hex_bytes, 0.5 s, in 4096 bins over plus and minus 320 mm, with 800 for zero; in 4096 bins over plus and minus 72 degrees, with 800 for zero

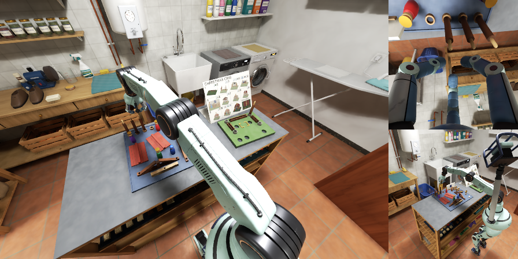R -346 481 619, -26 92 28, -96 -28 4, 29, tips 0 -23 146, 20 11 147, -20 11 146. Base. Camera 683, 0 73 69, 100 0 0

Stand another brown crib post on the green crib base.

82E7CE89C800800800CAD800800800800800800800800800800800800
